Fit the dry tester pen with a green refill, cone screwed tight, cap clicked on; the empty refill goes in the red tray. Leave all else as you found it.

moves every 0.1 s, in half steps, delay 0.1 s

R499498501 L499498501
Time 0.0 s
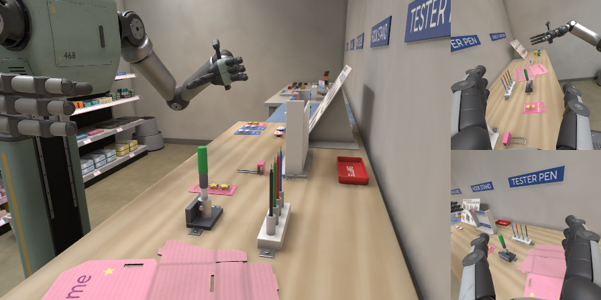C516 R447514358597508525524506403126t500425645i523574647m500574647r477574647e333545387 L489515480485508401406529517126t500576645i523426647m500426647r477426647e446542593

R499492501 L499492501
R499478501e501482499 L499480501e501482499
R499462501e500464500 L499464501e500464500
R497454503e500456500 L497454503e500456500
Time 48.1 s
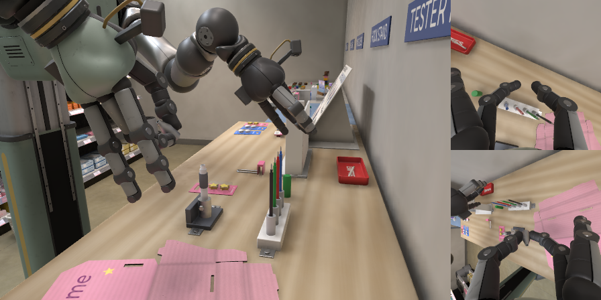C516 R478523350550576540486553417007t500488644i523585643m500512646r477587641e369454348 L528532397567572481494479402017t500519645i523398630m500484647r477398630e465513491

L409522473520516484500
L420524479517514486500
L441524484514510489500
L471526489510506493500
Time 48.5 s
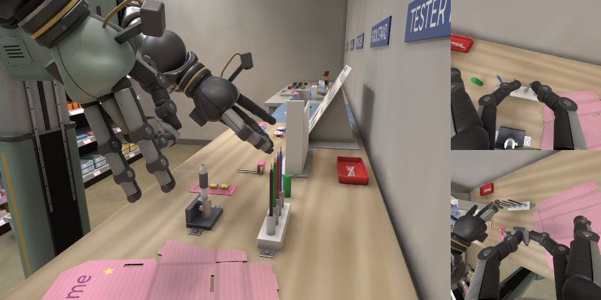C516 R478523350550576540486553417007t500488644i523585643m500512646r477587641e369454348 L510538391574566483481496402017t500519645i523398630m500484647r477398630e463513488

L499528493506504497500
L516528496e487506495
L521522499
L517514501
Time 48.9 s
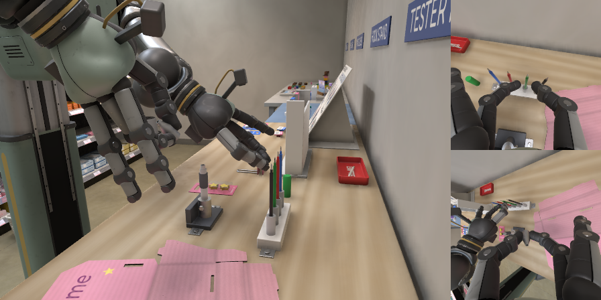C516 R478523350550576540486553417007t500488644i523585643m500512646r477587641e369454348 L510544389575564484479500402017t500519645i523398630m500484647r477398630e460513486

L506504500500502500500
hold
hold
hold
hold
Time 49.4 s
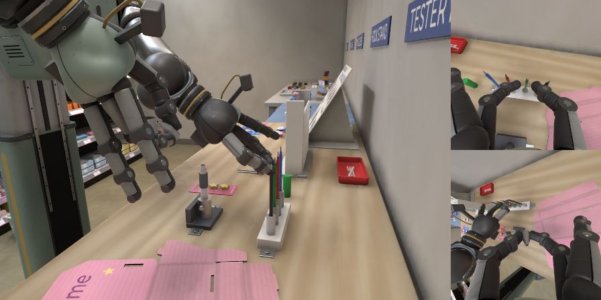C516 R478523350550576540486553417007t500488644i523585643m500512646r477587641e369453348 L512546389575564484479500402017t500519645i523398630m500484647r477398630e459514486

hold
hold
L501496504
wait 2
L497498503
Lt500498500m500501500
L504500499t500494500m500505500
L513504496
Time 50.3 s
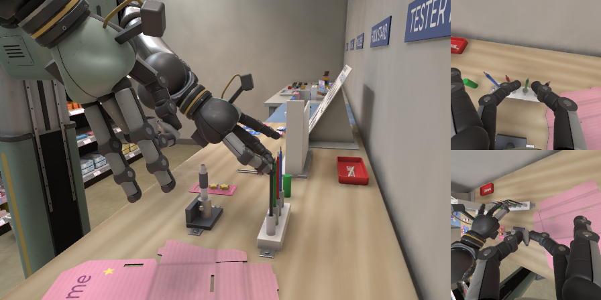C516 R478523350550576540486553417007t500488644i523585643m500512646r477587641e369453348 L512546389575564484479500402017t500518645i523398630m500484647r477398630e459514486

L509504497t500494500m500505500
Lt500494500m500505500
Lt500494500m500505500
L498496504t500494500m500505500
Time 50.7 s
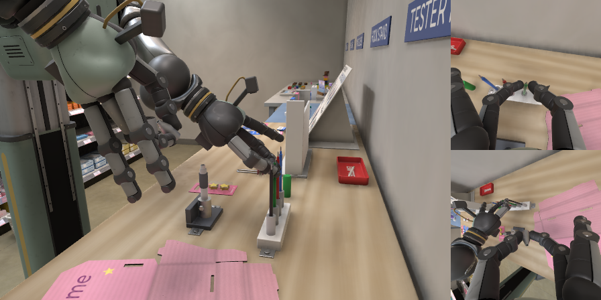C516 R478523350550576540486553417007t500488644i523585643m500512646r477587641e369453348 L514546387575564484479500402005t500512645i523398630m500489647r477398630e458513485

L498486504t500496498m500507497
L500470503t500493496i500505504m500514493r500505504
L500446503t500489493i500506505m500519489r500506505
L497428506t500489494i500506505m500518491r500506505
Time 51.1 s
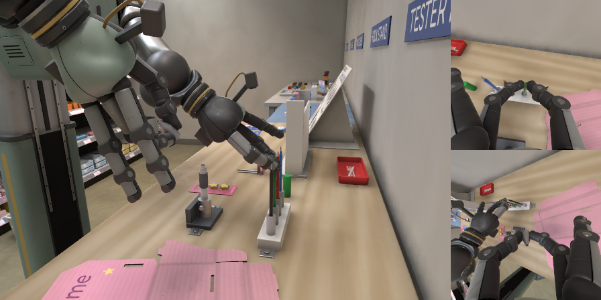C516 R478523350550576540486553417007t500488644i523585643m500512646r477587641e369453348 L514544387575564484479500402001t500510645i523399630m500491647r477399630e459512485

L486422511500506500500t500488494i500506505m500518491r500506505
L470426518500512500500t500488495i500507505r500507505
L454434527501520499500i500507505r500507505
L438442534503526497500i500507504r500507504
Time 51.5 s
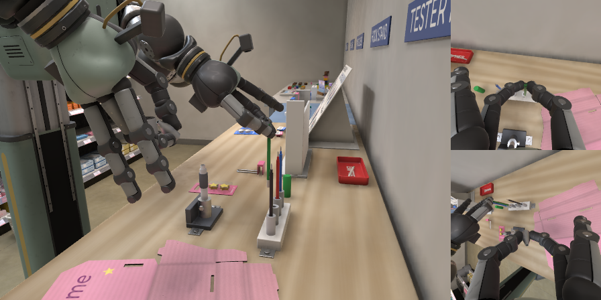C516 R478523350550576540486553417007t500488644i523585643m500512646r477587641e369453348 L510528389574565480474500403000t500509644i523406637m500492646r477407637e465509487

L427460539503530497500i500507504r500507504
L422478540502532496500i500507504r500507504
L422492540501532499500i500507504r500507504
L428500537501528499500
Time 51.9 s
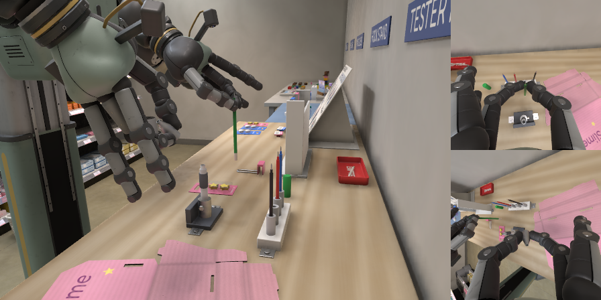C516 R478523351550576540486553417007t500488644i523585643m500512646r477587641e369453348 L495520397569563465453503412000t500509645i523415642m500492646r477415642e472512498

L443502529501522499500
L463502519501516499500
L481502509t500490496i500501500m500515493r500501500
Lt500494498i500501500m500510496r500501500
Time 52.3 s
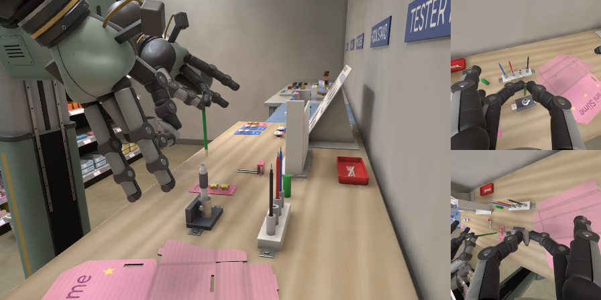C516 R478523351550576540486553417007t500488644i523585643m500512646r477587641e369453348 L483520403563563454438504421000t500509645i523420644m500492646r477420644e473517506

Lt500495498m500509497
Li500499499r500499499
Li500498499r500498499
L497506506501500501500
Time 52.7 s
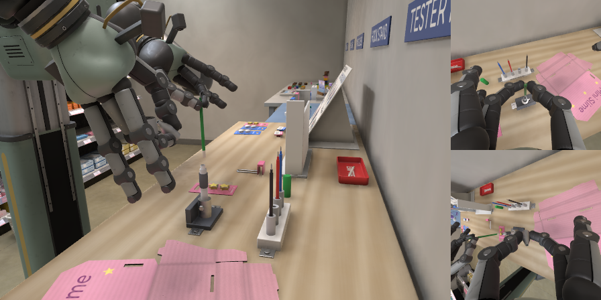C516 R478523350550576540486553417007t500488644i523585643m500512646r477587641e369454348 L482520403562563454438505422001t500510645i523421644m500491647r477421644e473518506

L496514507501500504500
L497514506
L498508504
L500506503
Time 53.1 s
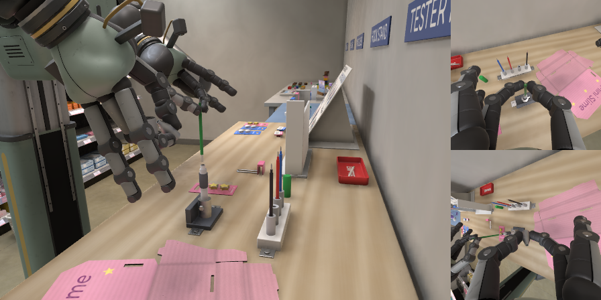C516 R478523350550576540486553417007t500488644i523585643m500512646r477587641e369453348 L482523403561565454438504422001t500510645i523419644m500491647r477419644e472519507

L499506501
L497506503
L498506504
hold
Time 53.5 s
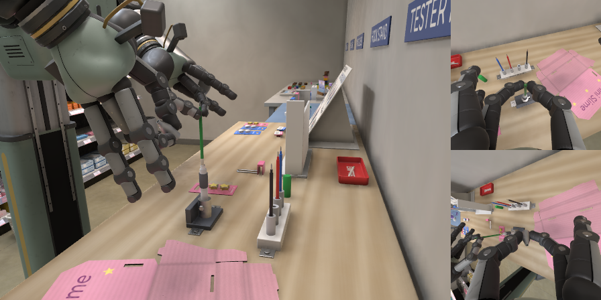C516 R478523350550576540486553417007t500488644i523585643m500512646r477587641e369453348 L482525403561565454438504422001t500510645i523419644m500491647r477419644e472520507

hold
hold
L499508501
L497520500
L497534503501500499500
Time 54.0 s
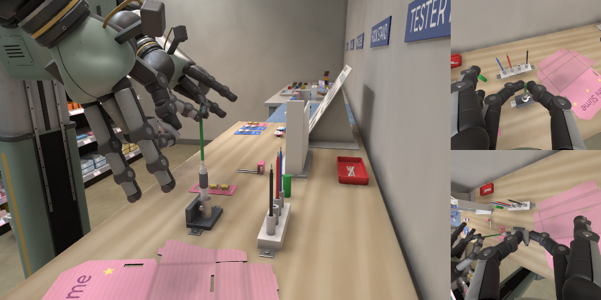C516 R478523350550576540486553417007t500488644i523585643m500512646r477587641e369453348 L482526403561565454438504422001t500510645i523419644m500491647r477419644e472520508

L497546503
L499556501
L497560503
L498554504
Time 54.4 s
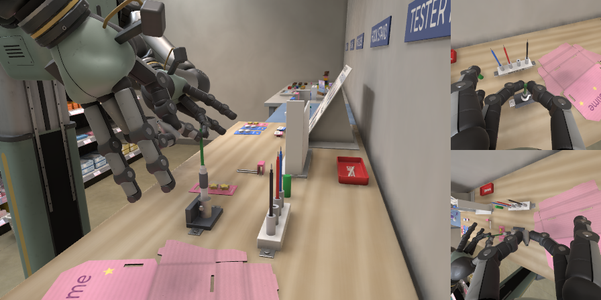C516 R478523350550576540486553417007t500488644i523585643m500512646r477587641e369453348 L482536403562565455438505422001t500510645i523419644m500491647r477419644e470523510

L498544504
L498530504
L497518503
hold
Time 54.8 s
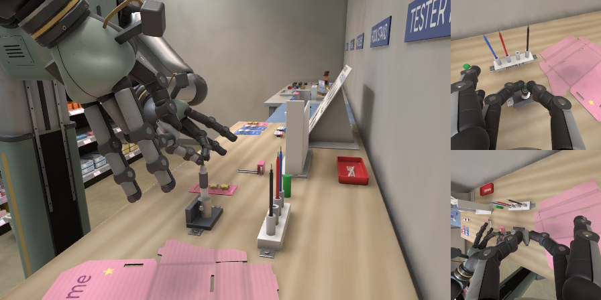C516 R478523350550576540486553417007t500488644i523585643m500512646r477587641e369453348 L482546403562565455438505422001t500510645i523419644m500491647r477419644e468526512

L499500501
hold
hold
hold
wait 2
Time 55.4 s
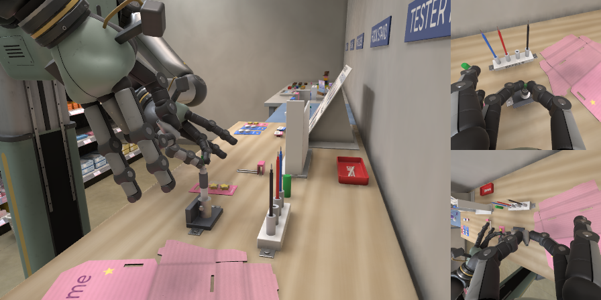C516 R478523350550576540486553417007t500488644i523585643m500512646r477587641e369453348 L482547403562565455438505422001t500510645i523419644m500491647r477419644e468527513

L497498503
Lt500495498i500499499m500510495r500499499
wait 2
Lt500497499m500505498
Lt500499500i500501501m500500501r500501501
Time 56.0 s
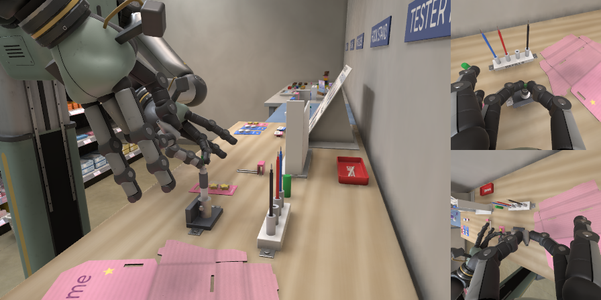C516 R478523350550576540486553417007t500488644i523585643m500512646r477587641e369454348 L482547403562565455438505422001t500510645i523418643m500491647r477418643e468527513

Lt500501500
Lt500501500m500499500
Lt500502500
Lm500499499
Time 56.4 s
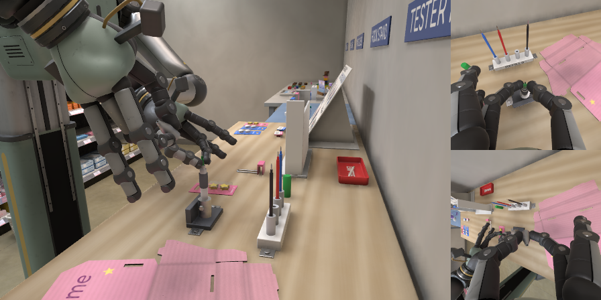C516 R478523350550576540486553417007t500488644i523585643m500512646r477587641e369454348 L481547403562565455438505422005t500511645i523419644m500489648r477419644e468527513

Lt500505500i500498499m500496499r500498499
Lt500508500i500489493m500493499r500489493
Lt500511500i500486492m500491500r500485491
Lt500512500i500487491m500489500r500484490
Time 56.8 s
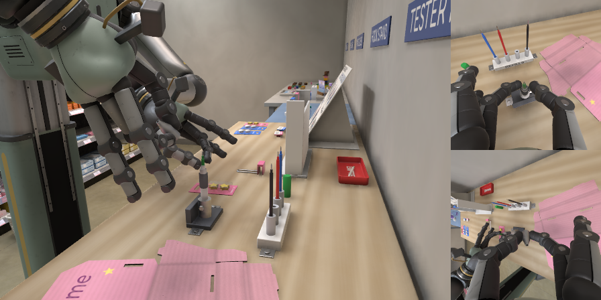C516 R478523350550576540486553417007t500488644i523585643m500512646r477587641e369453348 L481547403561565455438505422014t500516645i523413641m500484647r477414641e468527513

Lt500512500i500489492m500489500r500488492
Lt500511500i500492494m500489500r500493494
Li500494495m500493500
Lr500497497
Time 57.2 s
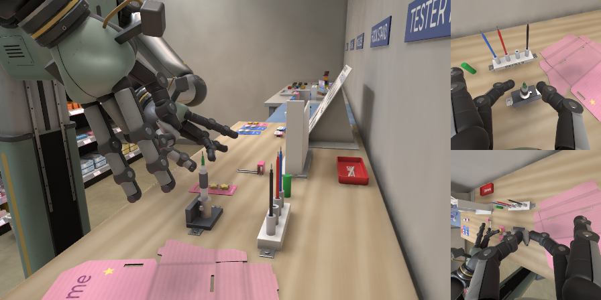C516 R478523350550576540486553417007t500488644i523585643m500512646r477587641e369453348 L481547403562565455438505422040t500529645i523399631m500471647r477400632e468527513

Li500499499
Li500496496
R498498510497498500500 Li500496496
R501498521491494503500
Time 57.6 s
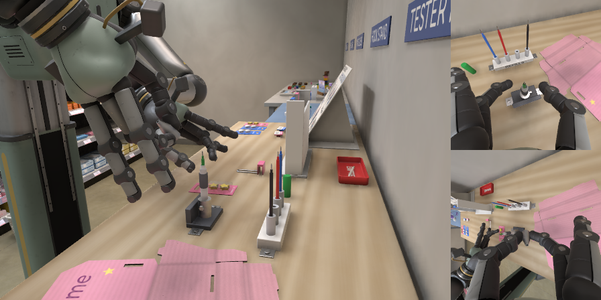C516 R478523351550576540486553416007t500488644i523585643m500512646r477587641e369453348 L481547403562565455438505422045t500532645i523400631m500469647r477400632e468527513

R503498538484488504500 Li500497498r500496496
R507500554479482506500
R508502561474478508500 L494492505i500497497
R507504565473476509500e545464513 L488486511
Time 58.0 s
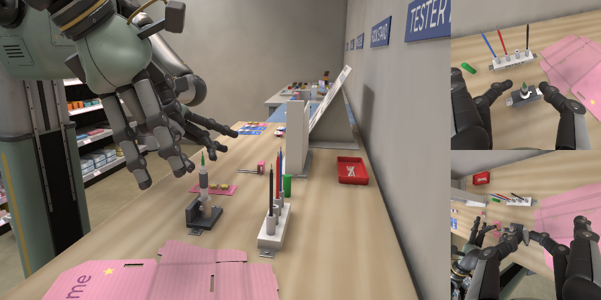C516 R479524359543583535494542409007t500488644i523585643m500512646r477587641e372451349 L481547403562565455438505422045t500532645i523398630m500469647r477400632e468527513

R505506564474476511500 L483478516
R507508562474476511500 L478470523
R507512562476476512500 L489472527500502500500
R507514562478474512500 L511482526
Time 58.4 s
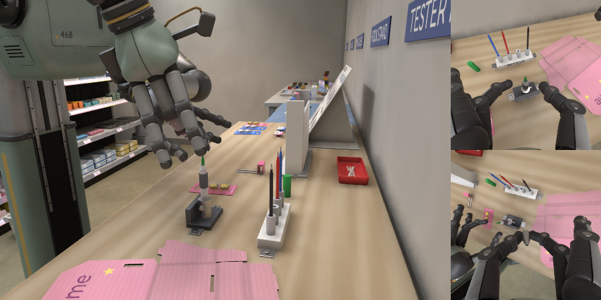C516 R480526372531592525509523403007t500488644i523585643m500512646r477587641e382443352 L478542407561564454437505422045t500532645i523397629m500469647r477400632e472523513

R507516562478474512500 L537492528497502500500
R507518562478474512500t500520489m500472485 L561502533496504498500
R507520565480474514500 L577508538496504498500
R507522565481474515500 L582514538496504498500e440566559
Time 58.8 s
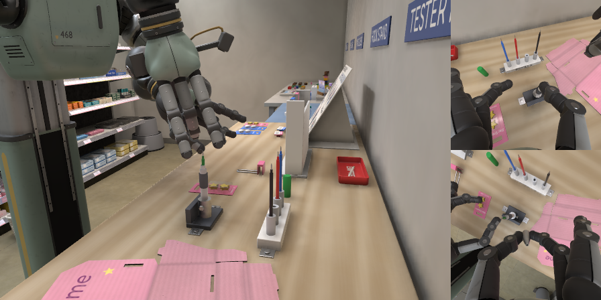C516 R482530385518597514527509404006t500488644i523585643m500512646r477587641e397438359 L487541412560564451435503424049t500536646i523397629m500469647r477400632e471528522

R508526561483474516500 L605526541496500498500t500491499e429564553
R514532561484474518500t500518491m500470484 L622540544496496498500t500478499
R517530553487476515500 L609548537496500498500t500482499
R506518538490482510500 L588538535494502497500t500494500
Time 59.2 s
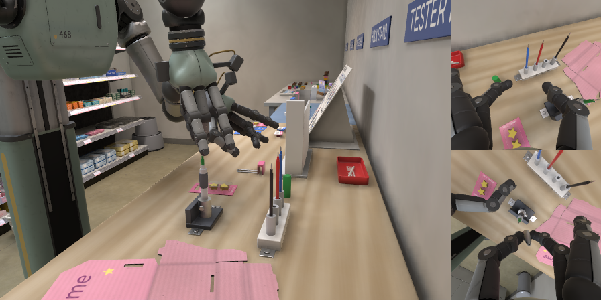C516 R484537399504600503545501411006t500489643i523585643m500513647r477587641e414435370 L507547421558562447432501427048t500535645i523397629m500469647r477400632e454543533

R492506524494490505500 L568536535496502496500t500499500
L557536531497502497500t500501500
L549532526497502500500
L536524518497502500500
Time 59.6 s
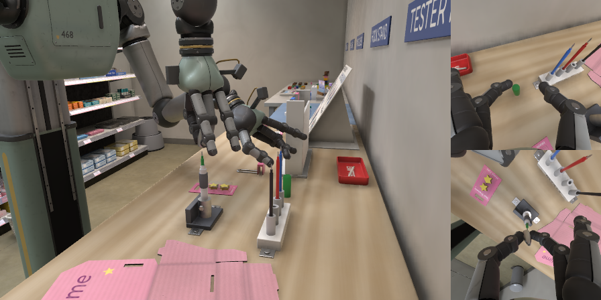C516 R483538403500600500551500414006t500489643i523585643m500513647r477587641e421434376 L524555427558560444430500428045t500532645i523397629m500469647r477400632e444547534

Rm500469482 L518512510
L505504506
hold
hold
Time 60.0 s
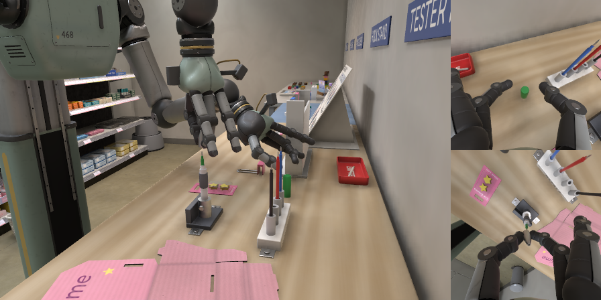C516 R484539403500600500551500414006t500489643i523585643m500513647r477587641e421434376 L527558429557559443430500429045t500532645i523397629m500469647r477400632e443548534

R499498501
hold
L500500500
R500500500
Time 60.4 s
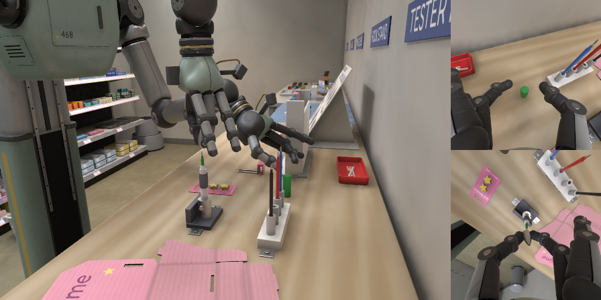C516 R484538403500600500551500414006t500489643i523585643m500513647r477587641e421434376 L527558429557559443430500429045t500532645i523397629m500469647r477400632e443548534

L500498500
hold
hold
hold
R497504503489500497500e512492516
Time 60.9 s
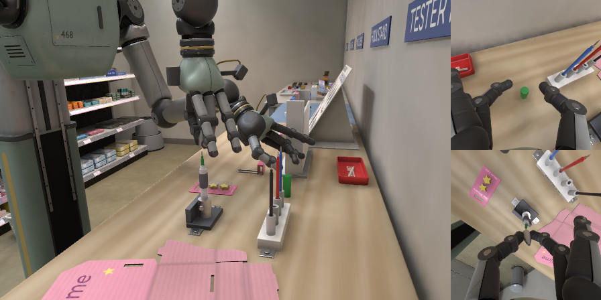C516 R484539402500600500551500414006t500489643i523585643m500513647r477587641e421434376 L528558429557559443430500429045t500532645i523397629m500469647r477400632e443548533

R497510506482500495500
R497516508480500497500
R496522507483500497500
R497526503
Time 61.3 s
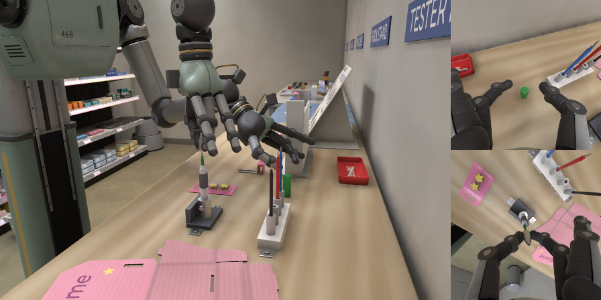C516 R484541403502599490551490415006t500489643i523585643m500513647r477587641e424433380 L528558429558559443430500429045t500532645i523397629m500469647r477400632e443548533

R497528500496500498500
R497522500t500517492m500468481
R499516501
R499510501
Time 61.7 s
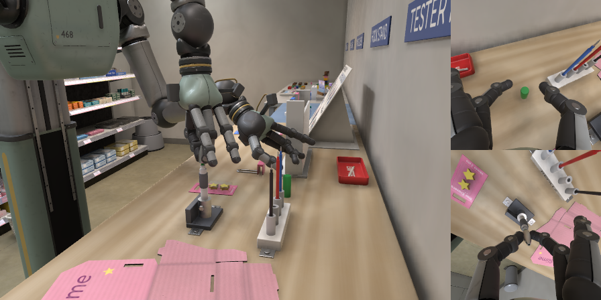C516 R484547403503599485551485415006t500489643i523585643m500513647r477587641e427436381 L528558429557559443430500429045t500532645i523397629m500469647r477400632e443548533

R497506503
R499502501
hold
hold
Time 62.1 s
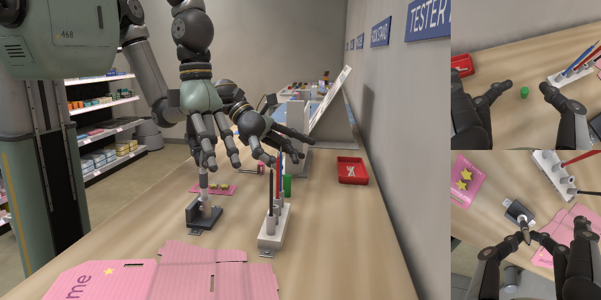C516 R484549403503599485551485415006t500488644i523585643m500512646r477587641e427437381 L528558429557559443430500429045t500532645i523397629m500469647r477400632e443548533

hold
R497500503
hold
R497498503
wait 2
Rt500513494m500476487
Rt500505499m500491497
Rt500499500m500500501
Rm500500499
Rt500499500m500500499
Rt500499500
Rt500497500m500501500
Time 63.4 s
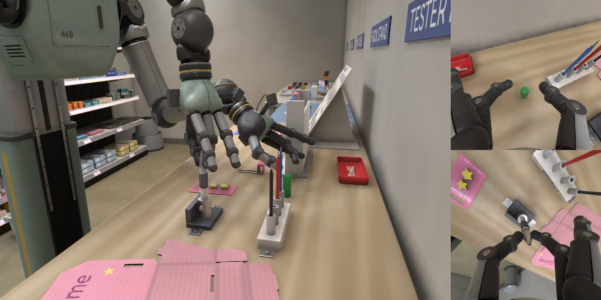C516 R484549403503599485551485415011t500487644i523585643m500516647r477587641e427437381 L528558429557559443430500429045t500532645i523397629m500469647r477400632e443548533

hold
Rm500501499
hold
R497498500503500500500
R497498500507500502500
R499496499511500503500i500501499r500501499
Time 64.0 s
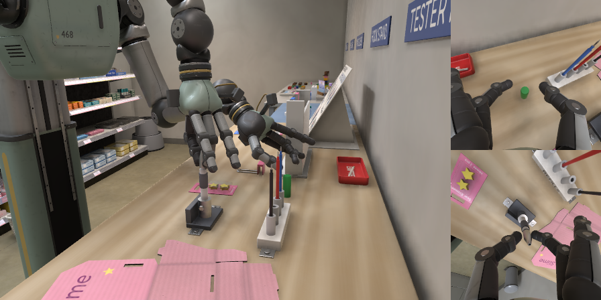C516 R483549403503599486551487415015t500484644i523585643m500517646r477587641e427437381 L528558429557559443430500429045t500532645i523397629m500469647r477400632e443548533

R500496497517500503500i500504497r500504498
R500496497518500505500t500499500i500508495r500507495
R499496499511500503500i500512492m500500501r500510493
Rt500498501i500511492r500510493
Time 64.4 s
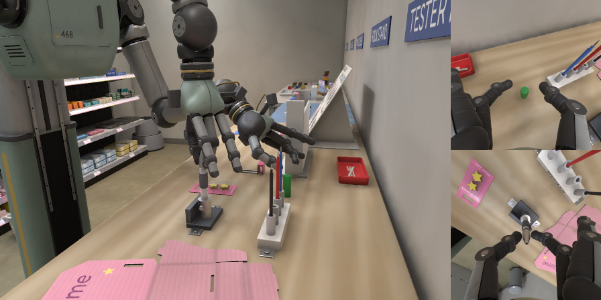C516 R484548402500600498551498414015t500484644i523591639m500517646r477591638e424439377 L528558429558559443430500429045t500532645i523397629m500469647r477400632e443548533

Rr500508493
R499498501i500504496r500505496
Rt500501500i500505495m500498500r500505496
R500500500t500505500m500494500
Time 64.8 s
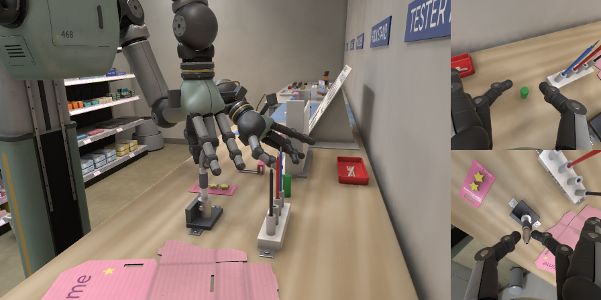C516 R484548402500600498551499414017t500482645i523598634m500517647r477598633e424439376 L528558429557559443430500429045t500532645i523397629m500469647r477400632e443548533

R500502500500502500500
Rt500505500m500494500
R499498501500508500500t500503499m500494498
R499498501500536500500t500511495i500502498m500483491r500498502
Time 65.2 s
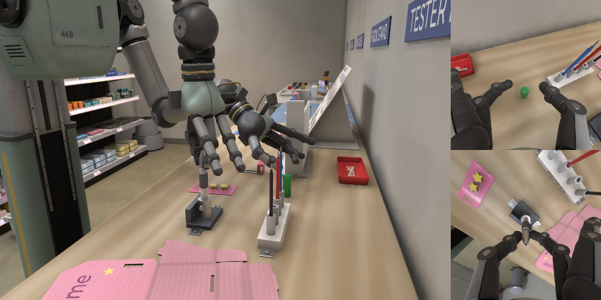C516 R484549402500600499550499413010t500485645i523598633m500513648r477602629e424439376 L528558429557559443430500429045t500532645i523397629m500469647r477400632e443548533

R499502501500566500500t500518491i500499501m500472484r500494505
R499500501499586499500t500520489i500496503m500470482r500494505
R497498503499600499500t500520490i500495503m500470483r500494505
R499500501501604499500i500495504r500494505
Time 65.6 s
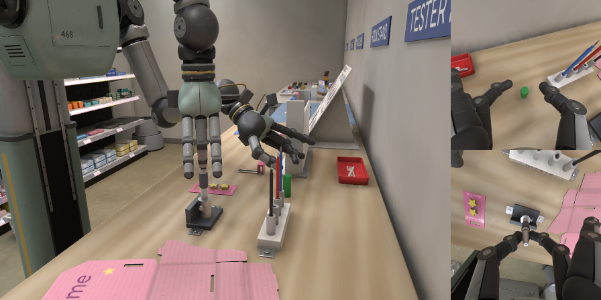C516 R484549402500600498499498400007t500487644i523594636m500511646r477597634e424443375 L528558429557559443430500429045t500532645i523397629m500469647r477400632e443548533

R499498501501608499500i500493504r500494505e499520493
R499498501499606499500i500493504r500494504
R499498501499606499500
R499498501501606499500i500494503r500497502
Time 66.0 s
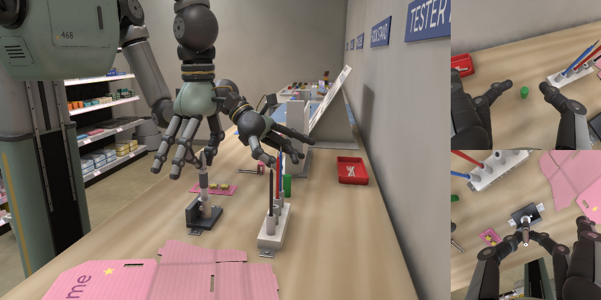C516 R484549402500600498427499432007t500487644i523586641m500511646r477590639e423447372 L528558429558559443430500429045t500532645i523397629m500469647r477400632e443548533

R499498501501606499500i500494503r500495503e504506502
R499498501500606500500
R500498503499606499500i500495502r500497502e506506503
R499498501499606499500r500498501e504498504
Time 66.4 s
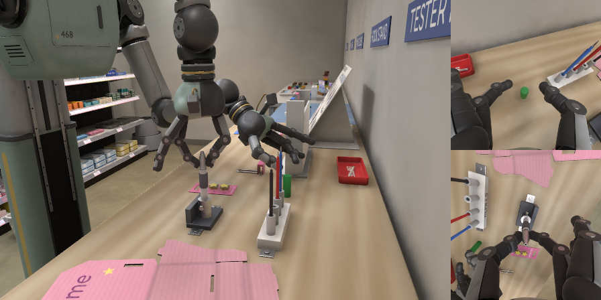C516 R484549402500600499400500506007t500487644i523580644m500511646r477586642e423450371 L528558429558559443430500429045t500532645i523397629m500469647r477400632e443548533

R499498501501606499500
R499498501501608499500e503498503
R499498501500606500500r500499501
R500498503499606499500e505498506
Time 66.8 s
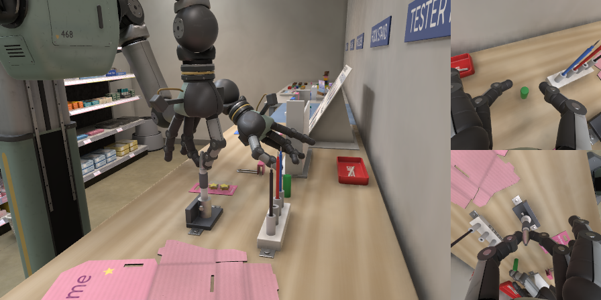C516 R484549402500600499435501576007t500487644i523578645m500511646r477584643e423450371 L528558429558559443430500429045t500532645i523397629m500469647r477400632e443548533

R499498501499606499500e505498506
R499498501500608500500r500503498
R499500501501606499500e503500503
R499498501500604497500
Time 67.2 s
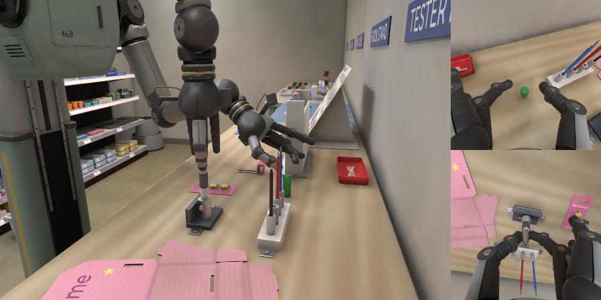C516 R484549402499600499511501599007t500487644i523578645m500511646r477585643e423451371 L528558429558559443430500429045t500532645i523397629m500469647r477400632e443548533

R499498501499606499500r500500499e504498504
R499498501500606500500e505498506
R499498501500608500500r500497501e503500503
R499498501501606499500r500494503e503500503
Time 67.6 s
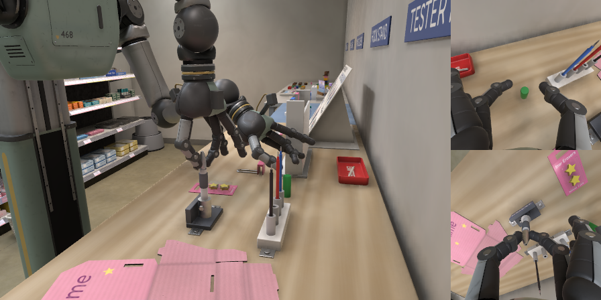C516 R484549402500600499579501561007t500487644i523578645m500511646r477585642e423450371 L528558429557559443430500429045t500532645i523397629m500469647r477400632e443548533

R499498501499606499500
R499498501499606499500r500494503e506506503
R499498501501604499500e503498503
R499498501501598499500
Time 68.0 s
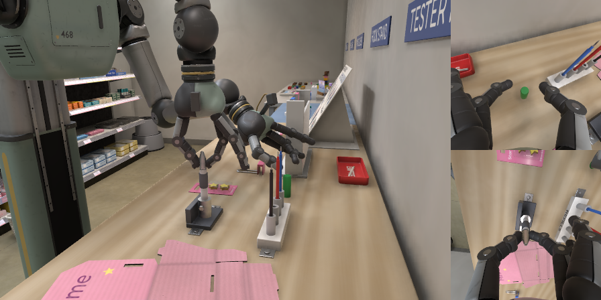C516 R484549402500600498599500485007t500487644i523578645m500511646r477579645e423450371 L528558429558559443430500429045t500532645i523397629m500469647r477400632e443548533

R499498501500588500500
R499498501500554500500
hold
R499498501500502500500
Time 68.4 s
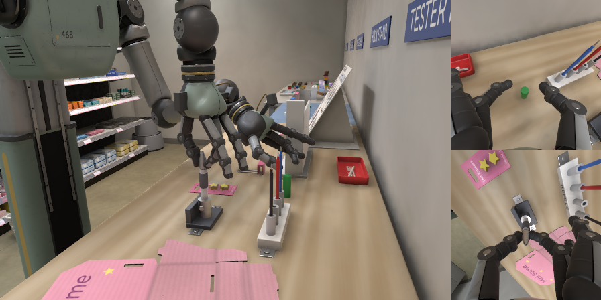C516 R484549402500600499579500438007t500487644i523578645m500511646r477578645e423452370 L528558429557559443430500429045t500532645i523397629m500469647r477400632e443548533

hold
Rt500515493m500477489
Rt500505498m500492497
R499498501499498499500t500499500m500500501
R499498501499494499500m500501500e505496506
R499498501500484500500e507494507
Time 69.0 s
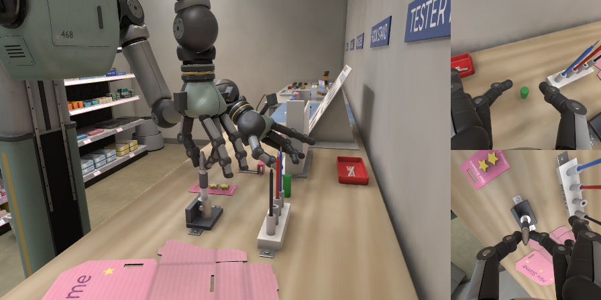C516 R484549402500600498579499439010t500485645i523578645m500512647r477578645e423452370 L528558429558559443430500429045t500532645i523397629m500469647r477400632e443548533

R499500501501450501500t500500499m500501499
R499500501500414500500t500498499m500502499e505486509
R499498501500398500500m500502499
R497496503499396501500t500498500m500502500e507478513
